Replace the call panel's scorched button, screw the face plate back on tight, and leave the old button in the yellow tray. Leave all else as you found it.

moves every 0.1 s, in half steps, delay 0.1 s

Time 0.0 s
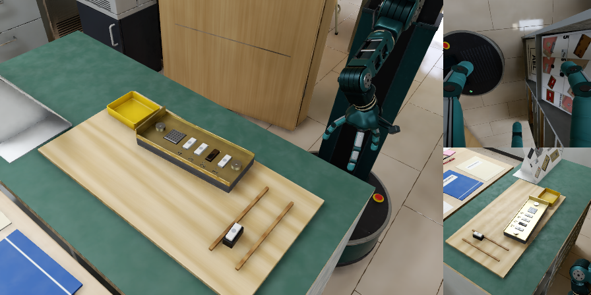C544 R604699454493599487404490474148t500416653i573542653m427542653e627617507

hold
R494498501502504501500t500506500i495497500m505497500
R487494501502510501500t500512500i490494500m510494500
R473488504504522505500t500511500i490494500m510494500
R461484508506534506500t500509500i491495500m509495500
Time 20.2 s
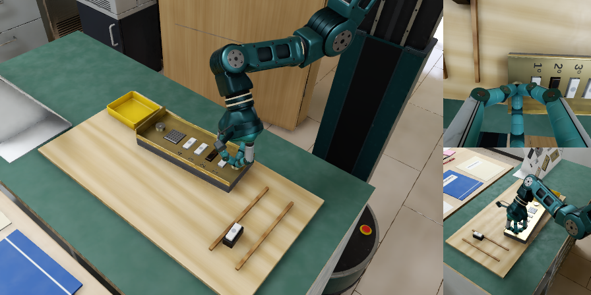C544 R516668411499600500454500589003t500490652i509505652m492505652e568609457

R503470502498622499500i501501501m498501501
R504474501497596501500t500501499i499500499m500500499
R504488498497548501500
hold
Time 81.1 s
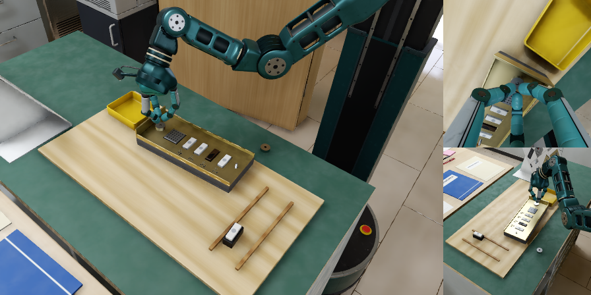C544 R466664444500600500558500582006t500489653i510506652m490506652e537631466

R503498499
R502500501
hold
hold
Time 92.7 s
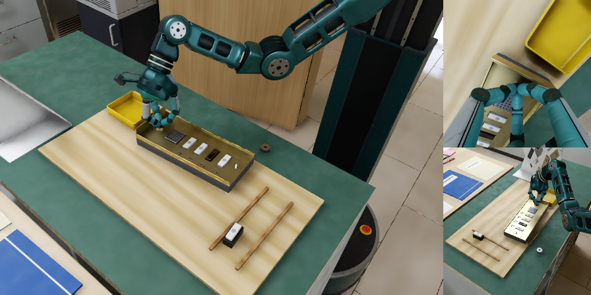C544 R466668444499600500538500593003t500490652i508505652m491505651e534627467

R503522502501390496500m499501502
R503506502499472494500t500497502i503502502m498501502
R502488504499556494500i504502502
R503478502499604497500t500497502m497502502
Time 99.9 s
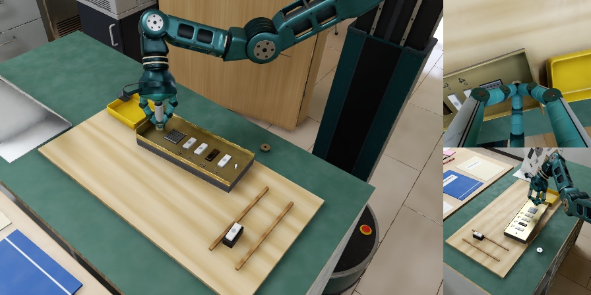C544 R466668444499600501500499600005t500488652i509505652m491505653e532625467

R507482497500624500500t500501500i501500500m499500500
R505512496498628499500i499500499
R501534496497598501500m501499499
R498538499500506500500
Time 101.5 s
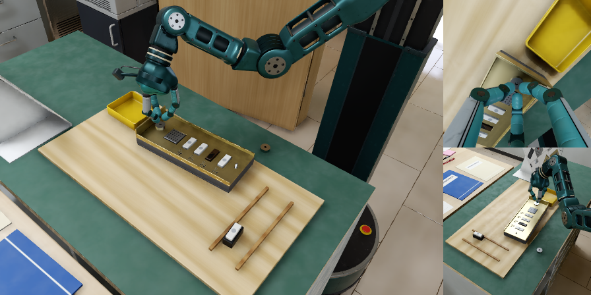C544 R467663444499600500557500582007t500488653i510506653m490506653e537631466

R499502502500500500500
R500500500
hold
R503502499500508500500
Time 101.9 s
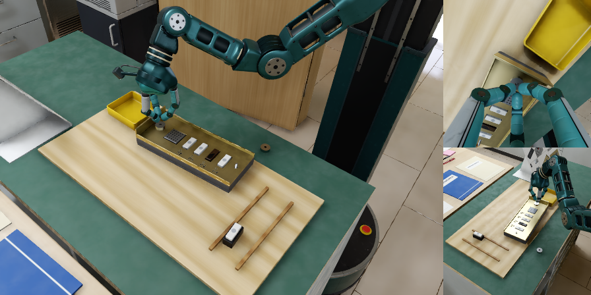C544 R466663444499600500557500582006t500489653i510506652m490506653e537631466

R501522498501550498500
R500542500501578498500
R501542498500520500500
R501528498500436500500
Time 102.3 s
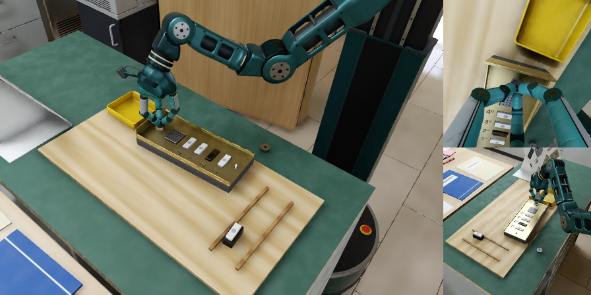C544 R466668444500600500581500558005t500490652i510506652m491505652e541634464

R502526501501386498500i500500501
R501526503502372497500t500498501
R501526503502370497500t500497501
R502522501499386497500t500497502m498501502
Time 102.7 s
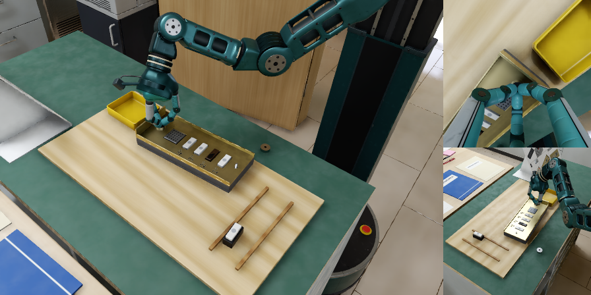C544 R466668444498600501518499598002t500491651i508505652m492505651e532624467

R502504501499466497500t500496502i502501502m497502502
R502486501499552497500i503502502
R502476501499606497500t500496502
R503474499500622500500t500499500i501501500m499500500
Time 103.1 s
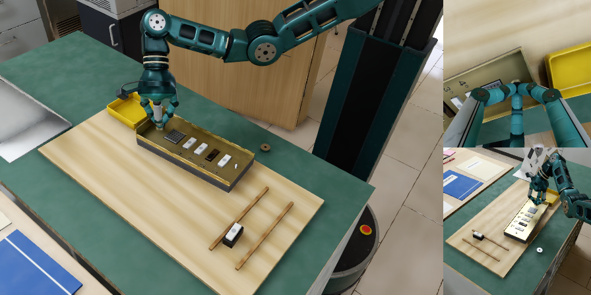C544 R466667444500600501512499599007t500487653i510506653m490506653e533627467

R504498498500626500500t500501500m501500500
R502528497499620502500t500502499i499500499
R499540497499546502500
R499532497502450501500
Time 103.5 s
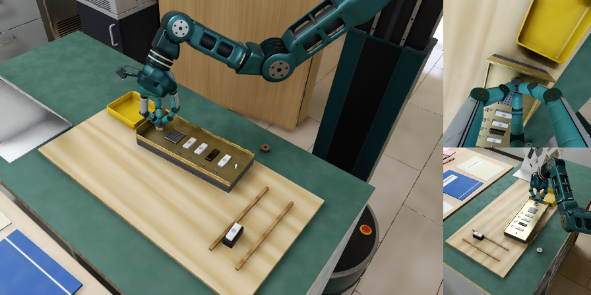C544 R467668444500600500581500558006t500488652i510506652m490506653e541635464

R501526503503390499500
R501526503502372497500t500499501
R501526503501370496500
R501524503501376496500i501501501
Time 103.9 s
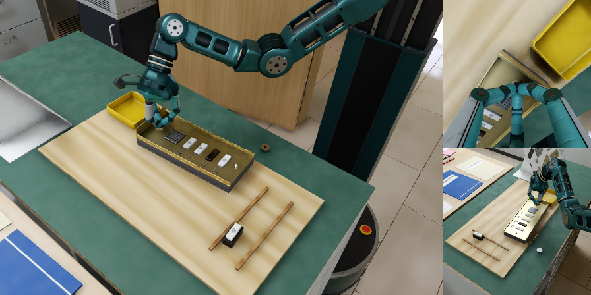C544 R466668444498600501523499597003t500489652i509505651m492504651e533625467

R502508501499446497500t500499501m496502503
R502488501499538497500i503502503
R502476501499600497500m495503503
R503472499498620499500i501501501m497502501
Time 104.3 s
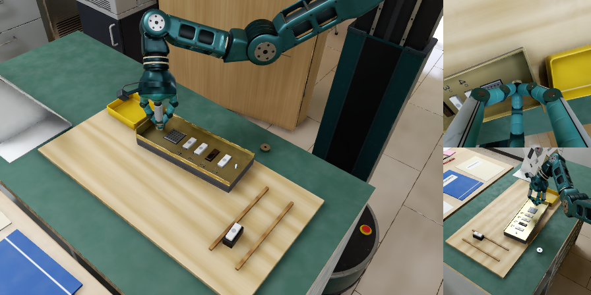C544 R466667444500600501508499600007t500488653i510506653m490506653e533626467

R506494499500624500500t500501499i499500499m500500499
R504524498500624500500
R499538497499564502500m502499499
R498534499500468500500
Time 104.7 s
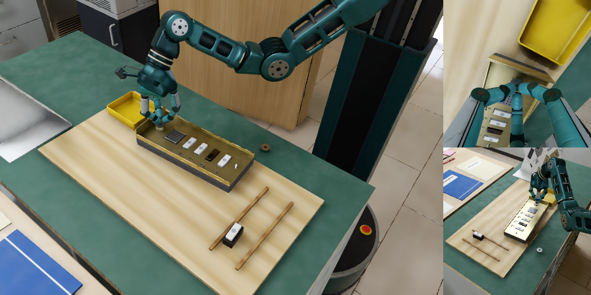C544 R467667444501600500580499560006t500489652i510506653m489506653e541634464

R501526503501400498500
R503524502501374498500t500498501
R502524501501370498500m498501502
R502524501502370497500t500498502i502501502
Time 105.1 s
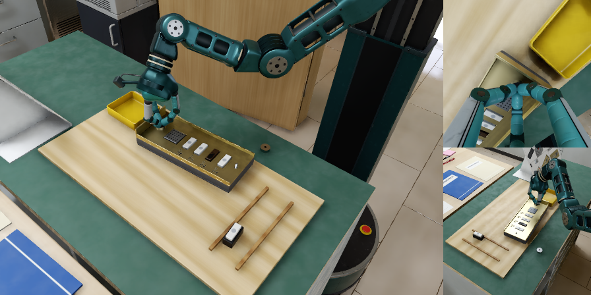C544 R466668444498600500527500596003t500490651i508505651m492505651e533626467

R502512501501430496500i503502502
R503494502499520494500t500497502
R502480504499590497500t500496502m497502502
R502474501500618500500
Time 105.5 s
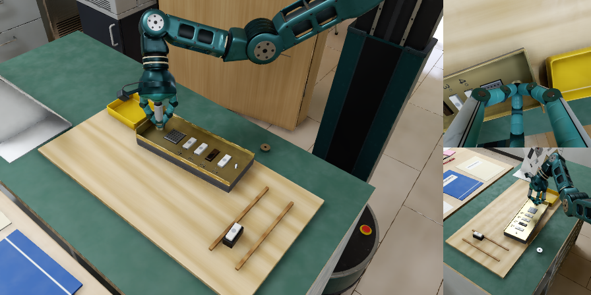C544 R466667444500600501504499600006t500489653i510506653m490506653e533625467

R506486499500624500500t500501500i499500500m499500500
R505516496498626499500m501500499
R502536497499582502500
R499538497500488500500
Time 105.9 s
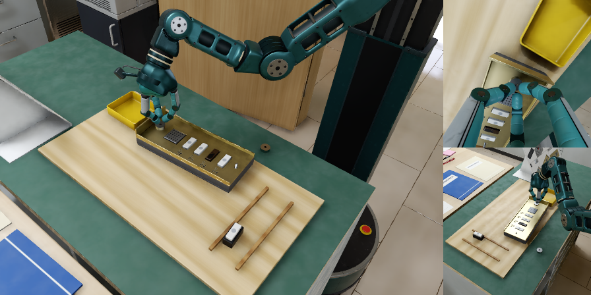C544 R467667444500600500578500562007t500489653i510506653m490506653e541634464

R500526500501410498500
R503526502502376497500
R503526502502370497500t500498501
R502526501501368496500t500497501i502501501m499501501
